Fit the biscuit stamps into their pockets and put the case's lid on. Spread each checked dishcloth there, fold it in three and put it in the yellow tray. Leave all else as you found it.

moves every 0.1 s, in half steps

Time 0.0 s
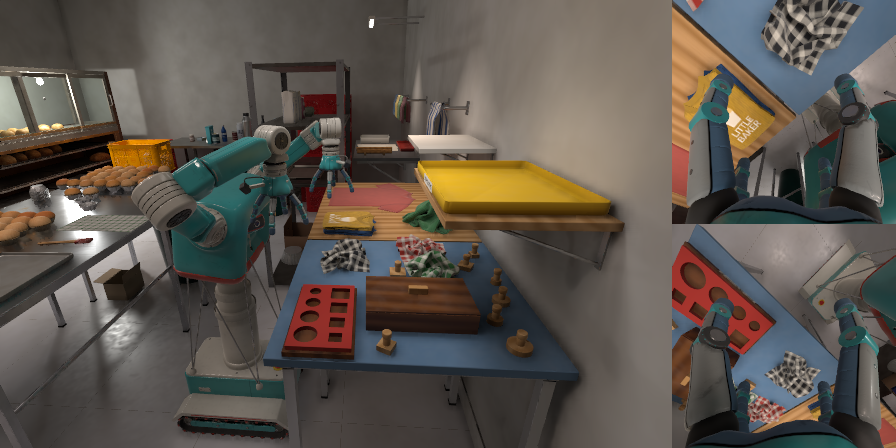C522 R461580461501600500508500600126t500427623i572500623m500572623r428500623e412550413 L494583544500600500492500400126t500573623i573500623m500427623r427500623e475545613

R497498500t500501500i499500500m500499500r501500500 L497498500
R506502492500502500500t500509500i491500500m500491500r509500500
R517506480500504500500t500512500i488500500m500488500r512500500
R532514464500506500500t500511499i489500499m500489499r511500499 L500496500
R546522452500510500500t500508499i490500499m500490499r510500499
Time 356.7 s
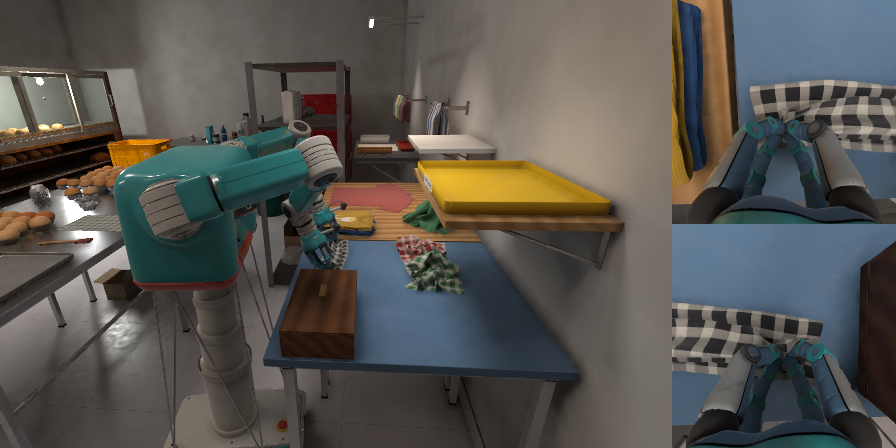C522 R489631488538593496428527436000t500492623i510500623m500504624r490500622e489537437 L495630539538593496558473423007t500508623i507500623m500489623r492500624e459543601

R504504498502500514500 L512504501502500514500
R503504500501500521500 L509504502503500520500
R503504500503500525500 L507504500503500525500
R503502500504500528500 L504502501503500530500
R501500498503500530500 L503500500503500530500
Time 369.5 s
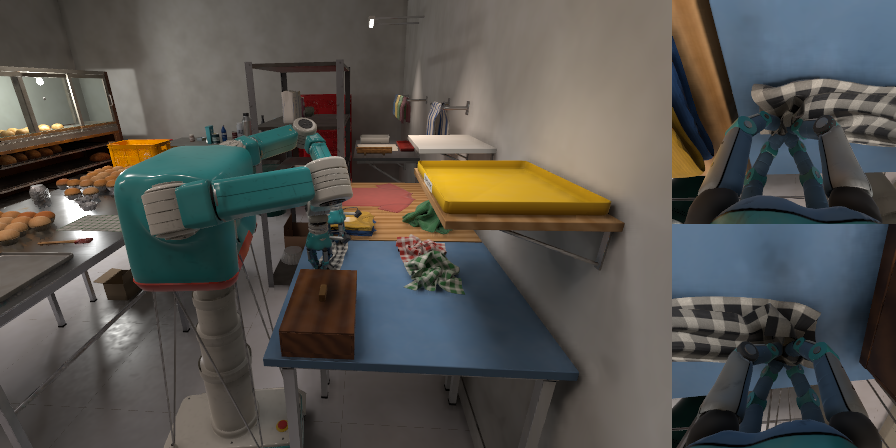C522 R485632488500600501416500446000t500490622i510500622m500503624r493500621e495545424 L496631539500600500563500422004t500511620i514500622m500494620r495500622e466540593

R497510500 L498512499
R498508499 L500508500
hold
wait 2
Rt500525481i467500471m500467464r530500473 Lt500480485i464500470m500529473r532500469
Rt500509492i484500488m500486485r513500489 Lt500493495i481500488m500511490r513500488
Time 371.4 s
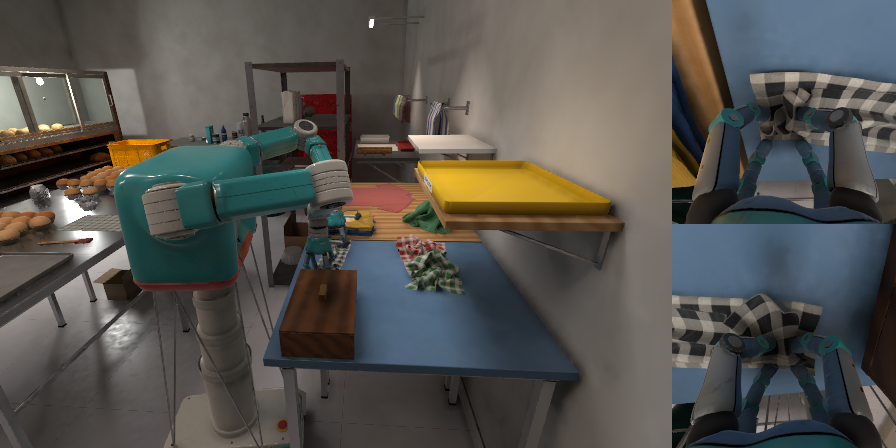C522 R485634487500600501416500446030t500478621i519500620m500521620r480500620e495546424 L496634540500600500563500422045t500529623i529500623m500471623r471500623e466542594

R499500494i509500503 L500500507
R499500494 L498500506
R499500494 L499500504
R499500494 L499500504
R498500496 L501500506
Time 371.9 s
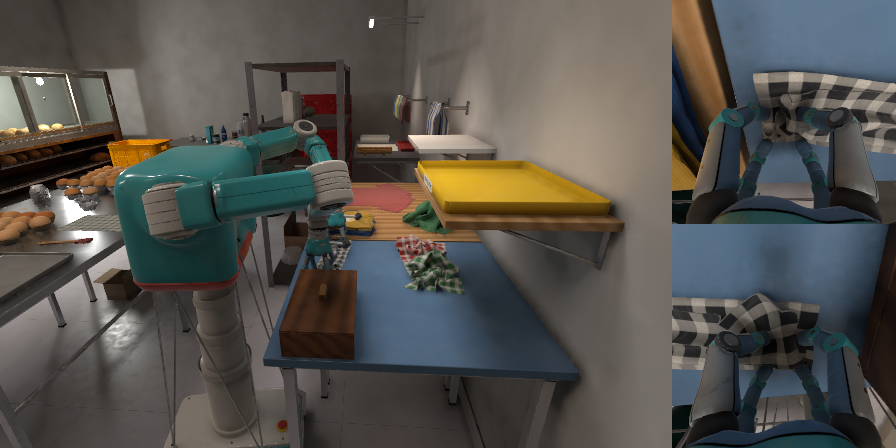C522 R485635486500600501416500446043t500472623i528500623m500528623r472500623e496546423 L496634542500600500563500422045t500529623i529500623m500471623r471500623e466542594

R496500495i501500500 L501502506
R499500494
L498500503502500501500
hold
Rt500499501i503500501 L499500502
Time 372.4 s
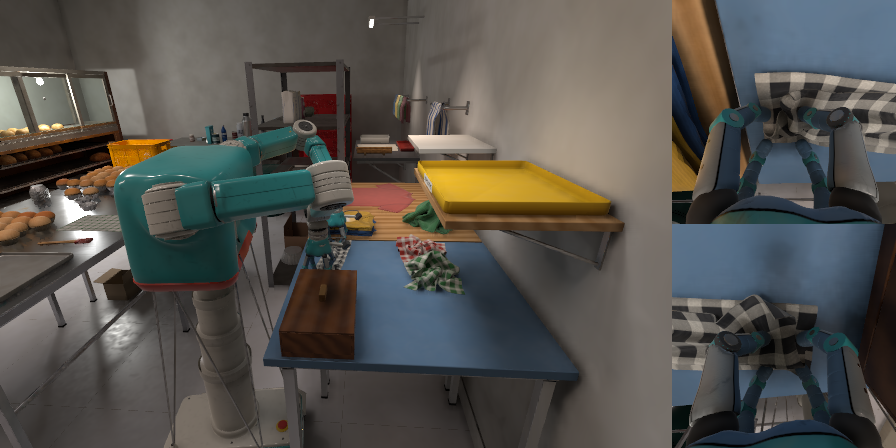C522 R485635485500600501416501446044t500472623i528500623m500528623r472500623e496546422 L497635542500600500563500422045t500529623i528500623m500471623r471500623e465542595

Li502500501
hold
Ri503500501
Ri503500501
hold
R498500499i504500501 L497500500i502500501
R496500499 L493500502
R493498500 L489500502499498502500i502500501
R487500500 L484500501
R484500501500498500500 L482500501502498501500
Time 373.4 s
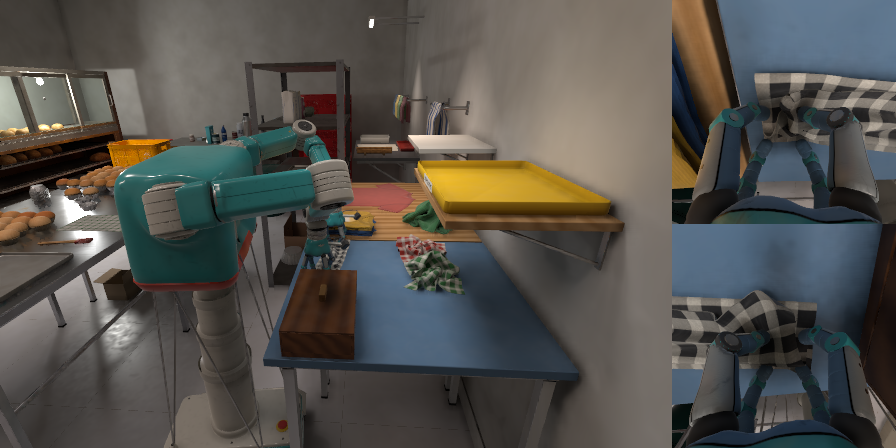C522 R484635485500600501416501446044t500471624i530500623m500528623r472500623e496546423 L495634542500600500564500423045t500529623i529500623m500471623r471500623e465542595

R484498501 L479500501502498501500t500499500
R486500502500498500500i501500500 L479500501500498500500
R486500502500498500500 L479500501500498500500
R484500501499498502500 L480500503499496502500
R486498499499498502500i500500501 L479500501
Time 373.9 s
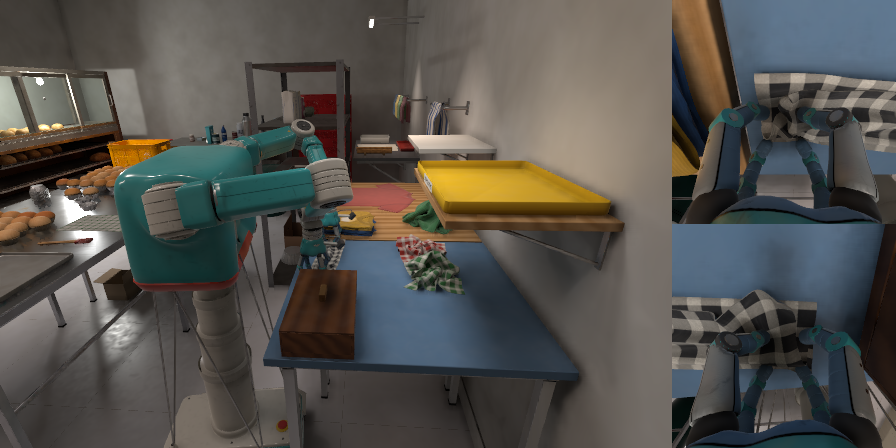C522 R480635485501600500417501444044t500471624i530500623m500528623r472500623e495546424 L491634543500600500565500424044t500528623i530500624m500471623r471500623e463542597

R487500500500498500500t500501499i499500500 L482500501
R489500502500498500500i499500500 L484500501502498501500
Ri499500500 Li499500500
Ri499500500 L494500501
hold
hold
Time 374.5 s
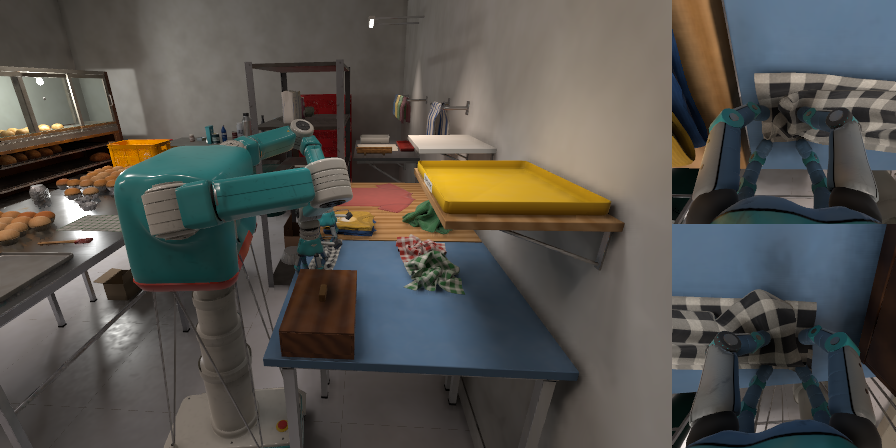C522 R478635485500600500418500443044t500471623i530500623m500528623r472500623e495546425 L488634543500600500566500425044t500528623i529500623m500471623r471500623e462542598

R497498500i498500500 Li499500499
R494500501502498501500 L493500500t500500501
R490500500 L484500501
R484498501t500500501 L479500501
R482500501500498500500 L473500502
R479500501 L472500501
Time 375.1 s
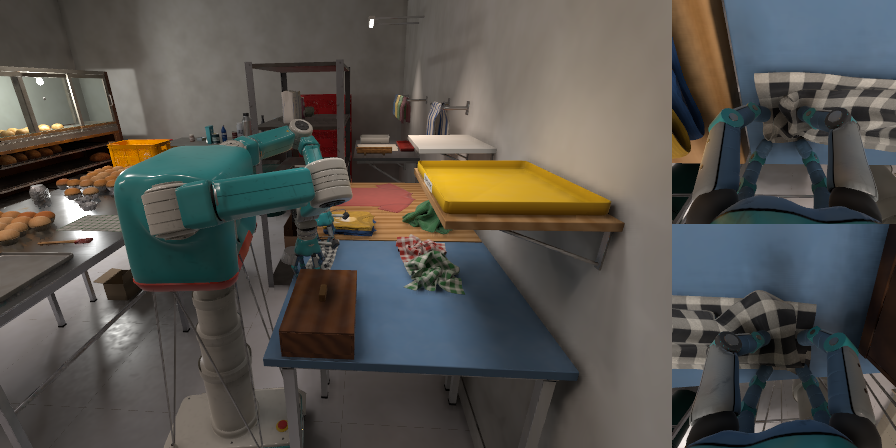C522 R476635486500600501418501442044t500471623i528500623m500528623r472500623e495546425 L484634543500600500566500425045t500529624i528500623m500471623r471500623e460542599

R479500501500498500500 L472500501t500500499i501500501
R479500501 L470500503
R479500501500498500500 L470500503
R479498501 L472500501
R480498500499498502500i501500500 L472500501
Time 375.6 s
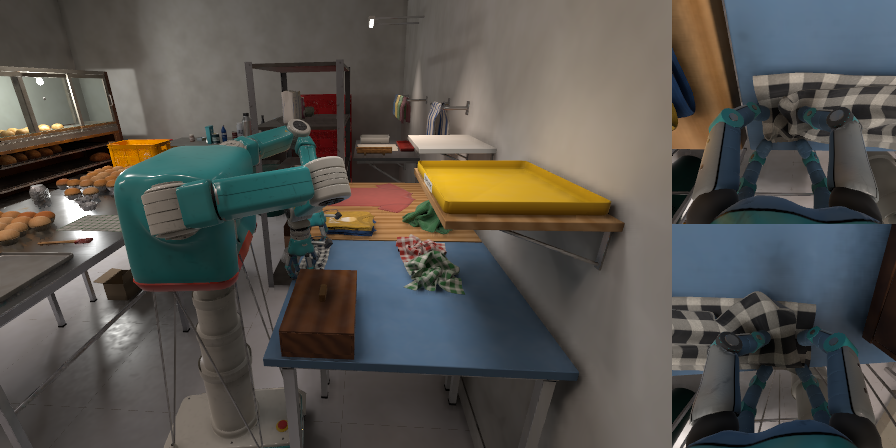C522 R471635486501600501419501441044t500471624i528500623m500528623r472500623e494545428 L477635544500600500566500425045t500529623i529500623m500471623r471500623e458542601

R482500501 L473500502i499500500
R480500503500498500500 L473500502
R479500501 L472500501
R480498500500498500500t500500499 L472500501
R484498501 L476500502
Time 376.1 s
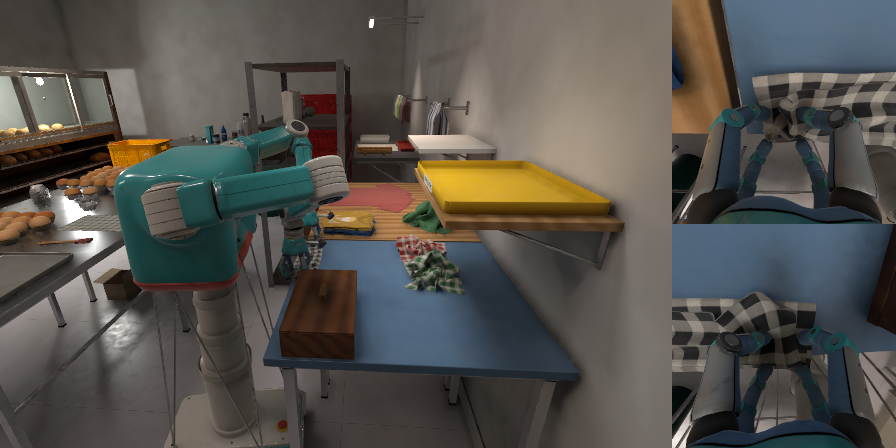C522 R466635486501600500420501440044t500471623i529500623m500528623r472500623e493545430 L470635544500600500566500425045t500529623i528500623m500471623r471500623e456543603

R489500502500498500500 L483500502
hold
R497498500 L494500501
hold
Li501500500
hold
R497500500
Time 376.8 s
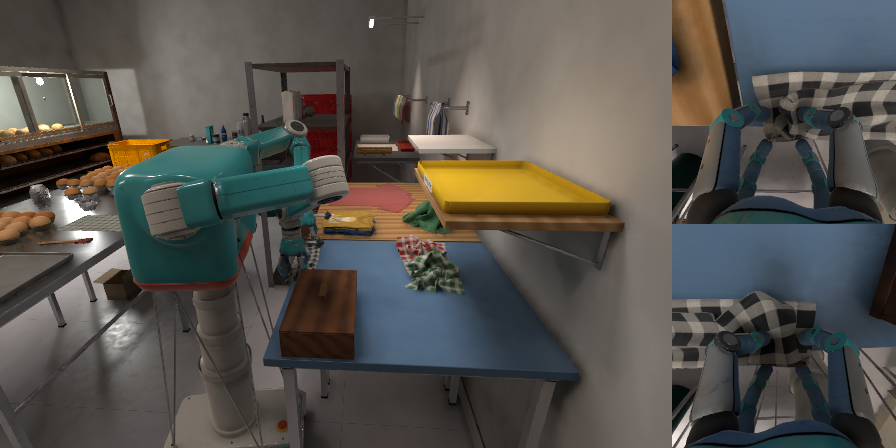C522 R464635486501600500421501439044t500471623i529500623m500528623r472500623e493545431 L468635545500600500566501425045t500529623i528500623m500471623r471500623e455543604

R496500499 L496500499
R494498501t500500501i499500501 Lt500500501
R492500501 L493500500
R492500501 L492500501
R493500500 L492500501
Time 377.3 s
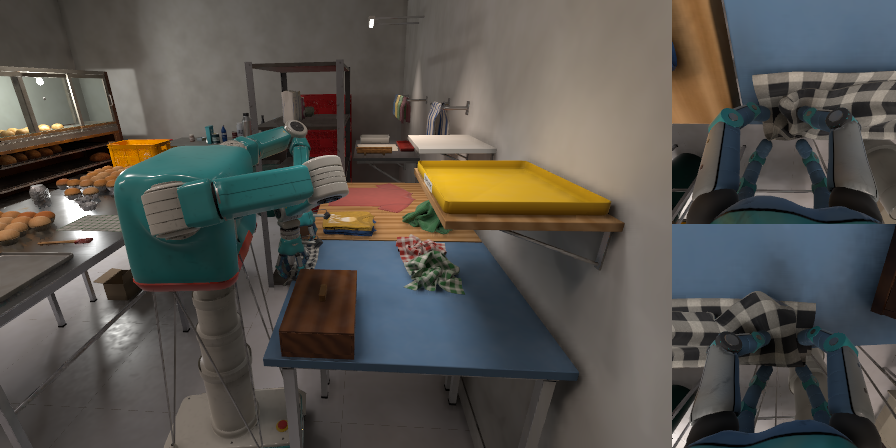C522 R463635487501600500421501439044t500471623i529500624m500528623r472500623e493545431 L467635545500600500566500425045t500529624i529500623m500471623r471500623e454543604

R493500500
Lt500499500
Li500500501
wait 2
Ri500500499 Lt500499499
R498496499 L497496500
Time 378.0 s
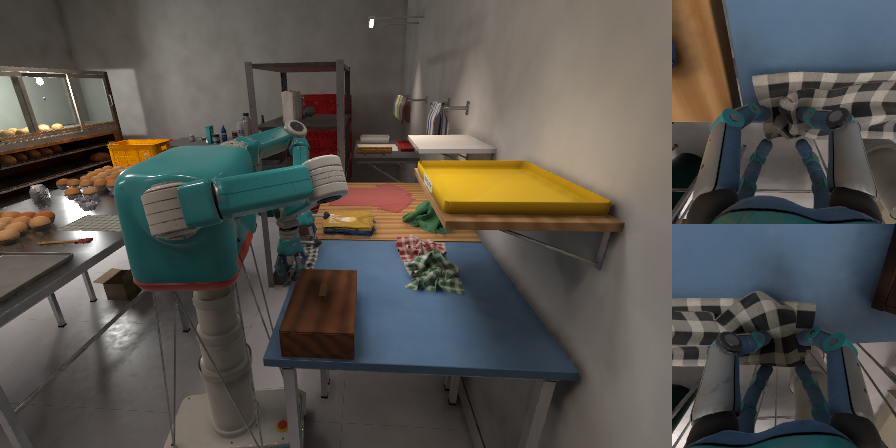C522 R463635487501600500421501439044t500471623i528500623m500528623r472500623e493545432 L467635545500600500566500425044t500528623i529500624m500471623r471500623e454543605

R498490499 L497490500
R500478500t500500499i501500500 L498478499
R502468501 L501468498t500501500i500500499
R506464499 L506464499
R508462499 L508462499
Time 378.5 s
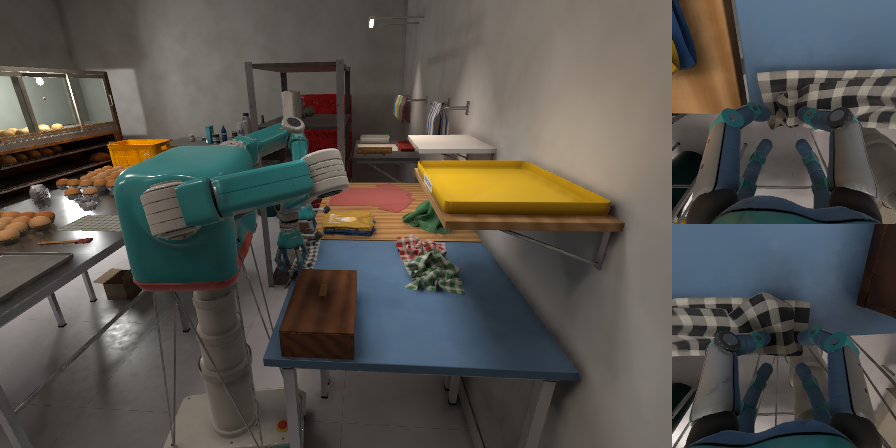C522 R463628487501600501421501439044t500471623i529500623m500528623r472500623e493542430 L468628545499600500566501425045t500529623i529500623m500471623r471500623e452539605

R508466499 L508466499
R506472499 L508472499
R503482500 L506482499
R500490500 L500490500
hold
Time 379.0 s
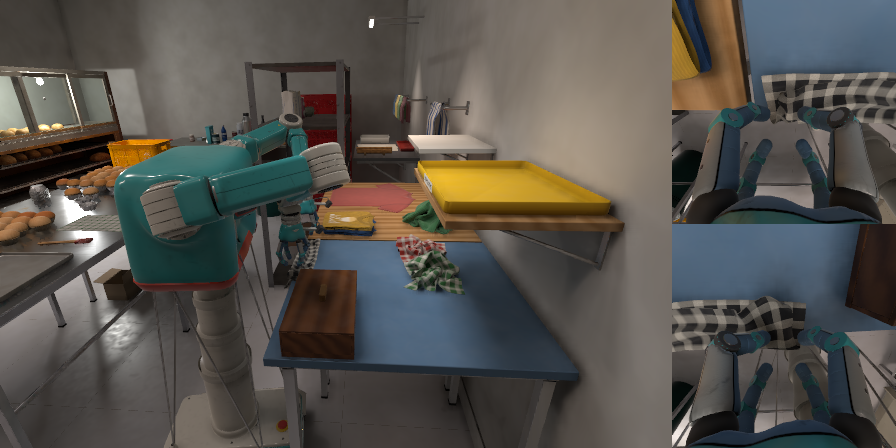C522 R465623486500600500421501439044t500471623i529500623m500528623r472500623e493538428 L469623544499600500566501425045t500529623i529500623m500471623r471500623e451536605

hold
hold
L500498500 B497500502
B487500508
B474500518
R491496498500500500500 B461499529
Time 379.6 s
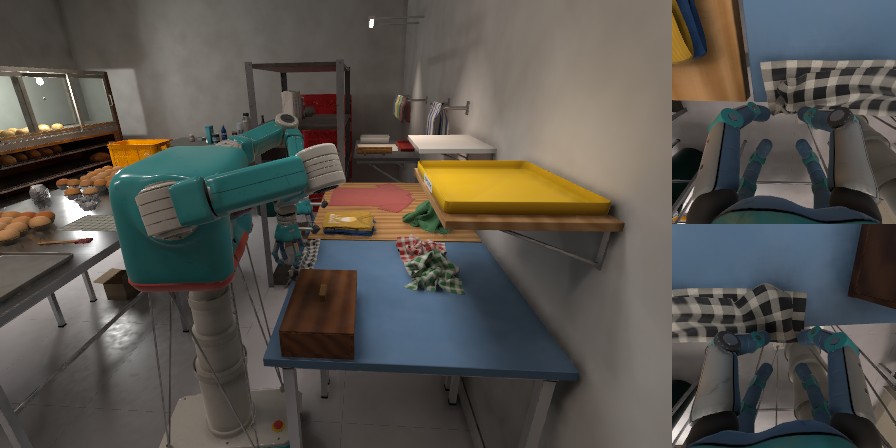C522 R459624487500600500422500438044t500471623i529500623m500528623r472500623e488538428 L463623545499600500568501426045t500529623i529500623m500471623r471500623e442536605

R493496500 L492496501 B450499537
B445500541
R499498502 B443500545
B444500548
B450501546
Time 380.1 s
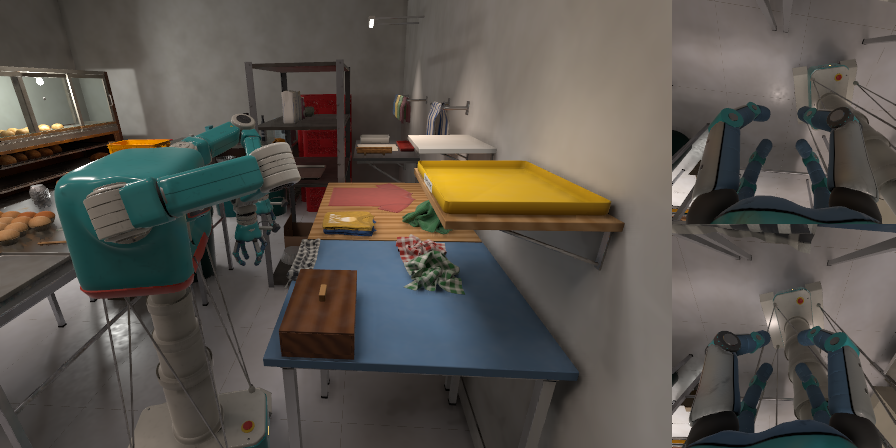C522 R427623488500600500429500430044t500471623i529500623m500528623r472500623e463538433 L424623546499600500575501434045t500529623i529500623m500471623r471500623e398536604

B461502542
B474502538
B489502529
hold
R504500498 L506500499
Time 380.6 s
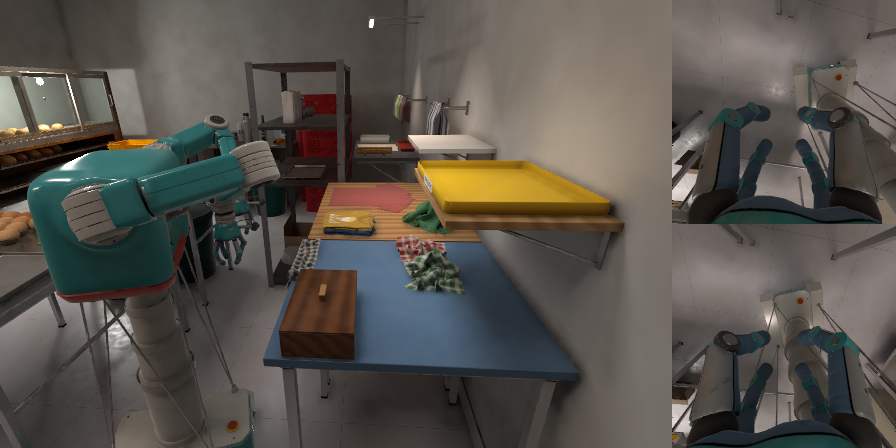C522 R414624490500600500435500424044t500471623i529500623m500528623r472500623e454538438 L407623548499600500580501440045t500529623i529500623m500471623r471500623e376536603

hold
hold
R497496500
L500498500
hold
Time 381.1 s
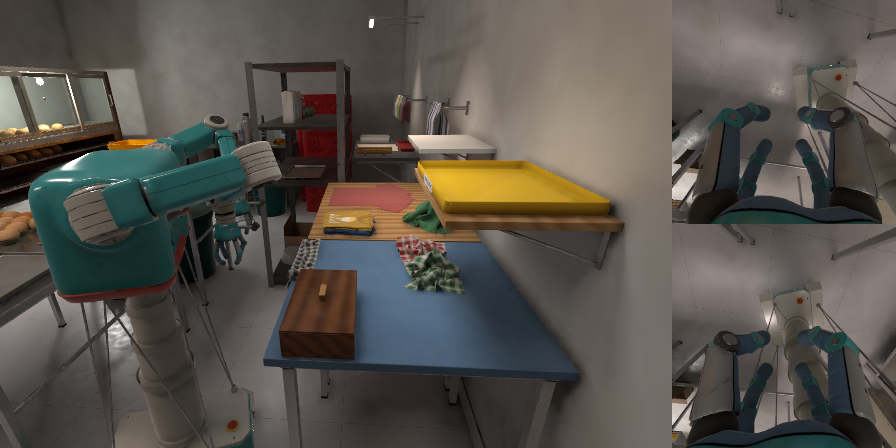C522 R414624490500600500435500424044t500471623i529500623m500528623r472500623e454538438 L407623547499600500580501440045t500529623i529500623m500471623r471500623e376536603

hold
R506500499499500494500t500495500i505500500m500505500r494500500 L511498498498506496500t500505500i505500500m500495500r495500500 B500500500
R518502499501502488500t500492500i508500500m500508500r491500500 L528502499496512492500t500508500i508500500m500492500r492500500
R528504499500502483500 L546504499495518486500
R537504498500504477500r496500500 L557504498495522484500
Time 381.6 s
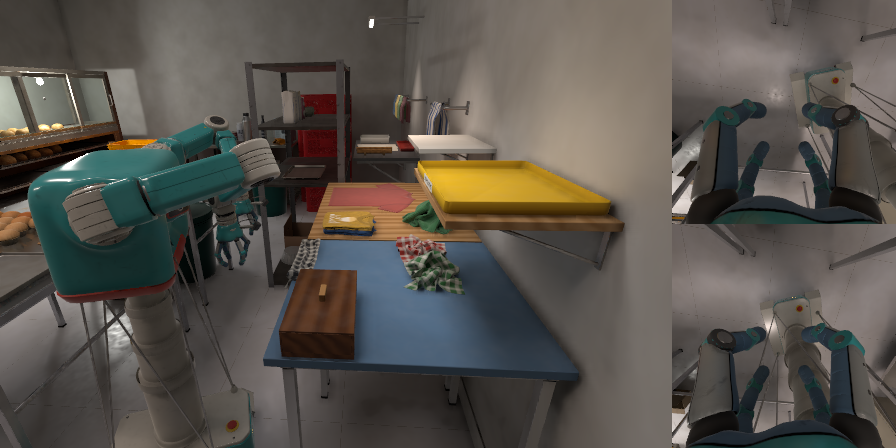C522 R418624489507600501435505425057t500464623i535500623m500535623r465500623e453537439 L412624547505600498575495434058t500536623i535500623m500465623r465500623e376537603

R538506499499504474500m500502500 L562504497494524481500
R538506499499504474500 L564504498494524481500
R540506500499504474500 L564504498494526481500e512506497
R540506497501502476500 L562506497493526480500e515506494
R540508497502502474500 L562508497493524480500
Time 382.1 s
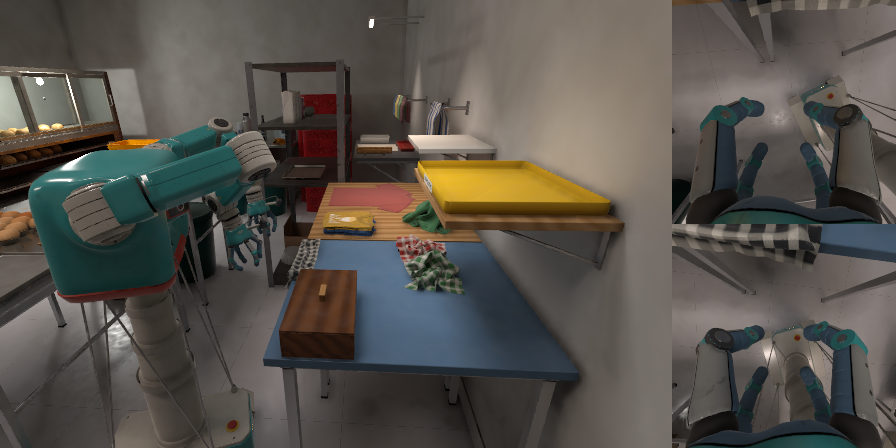C522 R430627489531595500435521427060t500463623i537500623m500536623r464500623e450534443 L431626546521597489555479419060t500537623i537500623m500463623r463500623e380539602

R538508499501504473500 L557508498493522480500
R533510500501502476500 L547508498494518478500
R531510499501502476500e495518514 L538510496492514474500
R530508500501502476500e501530508 L534510495492514471500
R528510499501502476500e501536508 L532510497492514471500
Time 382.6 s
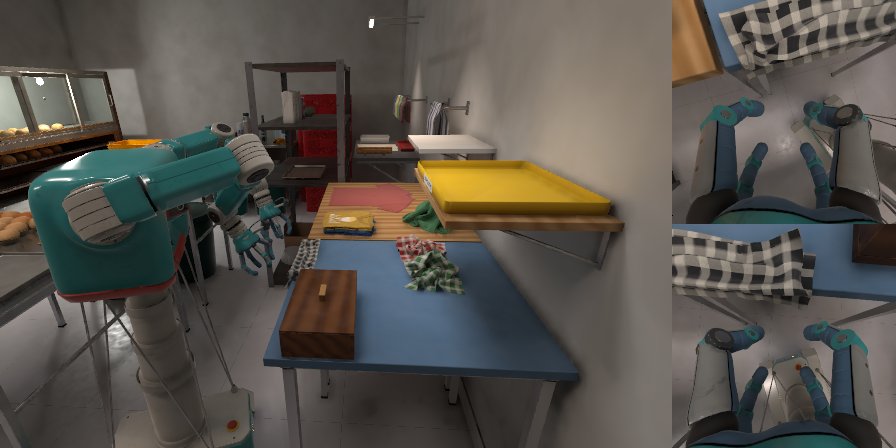C522 R440629489552585499440536429060t500463623i537500623m500536623r464500623e448537447 L444629545539589478534464413060t500537623i537500623m500463623r463500623e381545603

R528510499501502476500e504540505 L532512497493512472500
R530512500501500476500e498534509 L531512496492512471500e496522505
R531512499501500476500e497532510 L532512494492512471500e491542506
R528510499500502477500e501538506 L531510496493512472500e490534507
R522508501500502480500e502538501 L524510498494510478500e485546506
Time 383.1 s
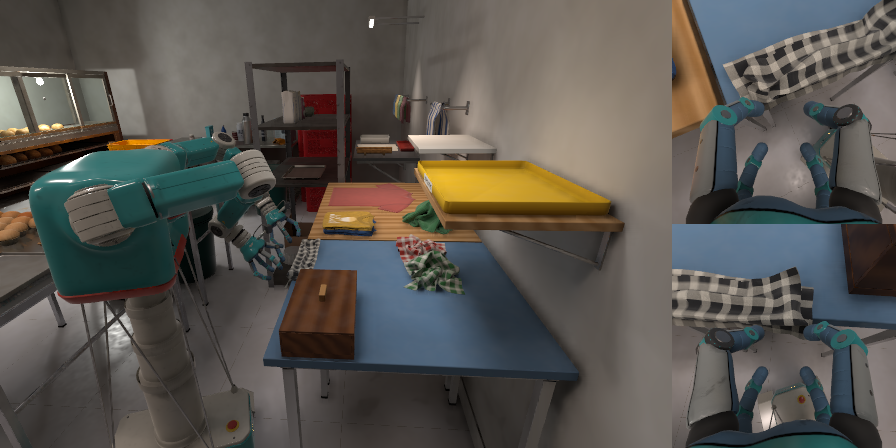C522 R449633489570572499449549430060t500463623i537500623m500536623r464500623e448547448 L454632544558574466512451413060t500537623i537500623m500463623r463500623e379554604

R516506499501500486500e502528501 L517506498496506485500e484544505
L508504499497502490500e493522502
R501498498
hold
hold
